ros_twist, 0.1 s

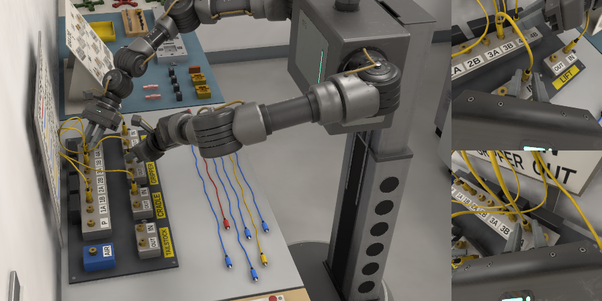R 744 -180 71, 54 53 -65, 70 -71 0, 21. L 620 -107 71, 53 -54 -66, -71 -70 0, 21. Base. Camera 686 1341 1135, -19 -78 -59, -97 23 1

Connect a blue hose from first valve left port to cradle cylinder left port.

right_twist: {linear: {x: -0.017, y: -0.012, z: 0.109}, angular: {x: 0.00, y: 0.00, z: 0.00}}
right_gripper: {position: 0.021}
left_twist: {linear: {x: -0.013, y: 0.024, z: 0.131}, angular: {x: 0.00, y: 0.00, z: 0.00}}
left_gripper: {position: 0.021}
cmd_vel: {linear: {x: 0.000, y: 0.000}, angular: {z: 0.00}}
